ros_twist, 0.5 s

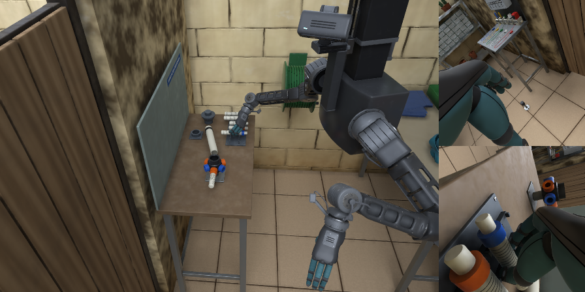R 353 -598 838, 57 -16 -80, 29 96 1, 24, tips 15 27 125, 21 65 126, 4 65 125, -12 65 122. L 345 529 1163, 5 1 -100, -60 -80 -3, 96, tips 15 12 123, 21 -106 124, 4 -106 125, -13 -107 122. Base. Camera 679 1019 2054, -11 -77 -62, -98 18 -4

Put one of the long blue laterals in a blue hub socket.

right_twist: {linear: {x: 0.003, y: 0.003, z: 0.019}, angular: {x: 0.00, y: 0.00, z: 0.00}}
right_gripper: {position: 0.006}
right_thumb: {thumb_x: 0.004, thumb_y: 0.027, thumb_z: -0.010}
right_index: {index_x: -0.002, index_y: -0.011, index_z: -0.006}
right_middle: {middle_x: 0.002, middle_y: -0.004, middle_z: -0.003}
right_ring: {ring_x: 0.000, ring_y: -0.007, ring_z: 0.000}
left_twist: {linear: {x: 0.000, y: 0.000, z: 0.000}, angular: {x: 0.00, y: 0.00, z: 0.00}}
left_gripper: {position: 0.096}
left_thumb: {thumb_x: 0.000, thumb_y: 0.000, thumb_z: 0.000}
left_index: {index_x: 0.000, index_y: 0.000, index_z: 0.000}
left_middle: {middle_x: 0.000, middle_y: 0.000, middle_z: 0.000}
left_ring: {ring_x: 0.000, ring_y: 0.000, ring_z: 0.000}
cmd_vel: {linear: {x: 0.000, y: 0.000}, angular: {z: 0.000}}
